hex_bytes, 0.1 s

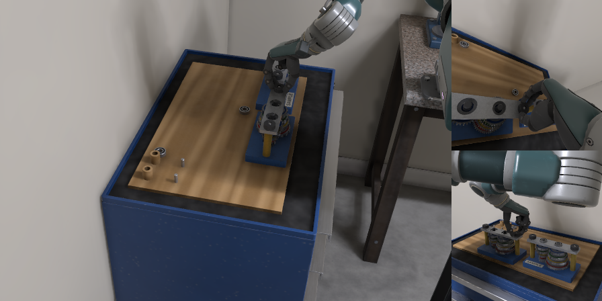R 155 707 1144, -3 100 2, -79 -4 61, 19, tips 15 29 124, 24 64 125, 6 63 125, -10 43 56, -22 42 51. Base. Camera 831, 2 62 78, 100 -3 0

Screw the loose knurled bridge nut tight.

800800800800800800F43800800800800800800800800800800800800800800800800800800
